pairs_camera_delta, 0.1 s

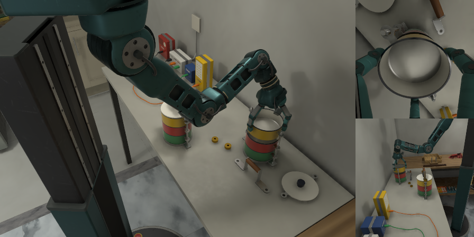R 322 10 1031, 3 75 66, -85 -32 41, 117, tips 0 -67 153, 58 34 154, -57 33 153. Base. Camera 860, -4 -75 -66

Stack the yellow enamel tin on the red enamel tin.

position x=+0 y=+12 z=+9 rotation rx=-0.2 ry=+0.1 rz=+0.0 grip=-15 thumb thumb_x=+0 thumb_y=+18 thumb_z=+1 index index_x=-24 index_y=-14 index_z=+0 middle middle_x=+24 middle_y=-15 middle_z=+0
